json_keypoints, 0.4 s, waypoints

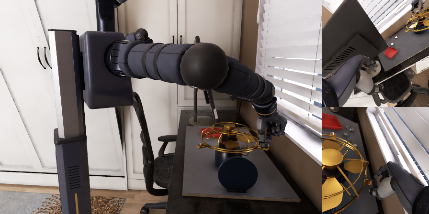R 527 -405 143, -1 0 -100, 95 31 -1, 18, tips 15 23 124, 15 70 125, 6 43 71, -10 41 61, -22 40 55. L 421 239 360, -1 1 -100, -87 50 1, 56, tips 15 -11 124, 23 -83 125, 7 -82 125, -10 -40 66, -21 -39 60. Base. Camera -117 -932 454, 41 88 -23, 91 -42 -2
{"right": {"points": [527.4, -404.4, 262.8, 508.4, -410.7, 143.0, 544.9, -398.9, 142.7], "thumb": [15.2, 23.1, 124.3], "index": [15.3, 70.0, 125.4], "middle": [6.2, 43.0, 71.0], "ring": [-9.9, 40.8, 60.8], "little": [-21.5, 39.6, 55.4]}, "left": {"points": [422.2, 238.1, 480.1, 388.4, 258.2, 360.5, 454.3, 220.3, 359.7], "thumb": [15.3, -11.4, 124.3], "index": [23.4, -82.5, 125.4], "middle": [6.8, -82.4, 125.1], "ring": [-9.7, -40.2, 66.1], "little": [-21.2, -39.2, 59.7]}, "base": [0.0, 0.0, 0.000]}

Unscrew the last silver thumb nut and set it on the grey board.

{"right": {"points": [527.7, -404.6, 262.7, 508.8, -399.2, 142.8, 546.0, -409.8, 142.7], "thumb": [15.8, 23.0, 124.3], "index": [15.2, 69.5, 125.3], "middle": [6.2, 43.0, 73.7], "ring": [-9.8, 41.4, 64.7], "little": [-21.1, 38.5, 59.2]}, "left": {"points": [422.3, 238.0, 479.9, 388.3, 258.2, 360.3, 454.5, 220.2, 359.4], "thumb": [15.5, -11.8, 124.3], "index": [23.4, -82.7, 125.4], "middle": [6.8, -82.6, 125.1], "ring": [-9.7, -40.2, 66.7], "little": [-20.6, -38.8, 59.9]}}
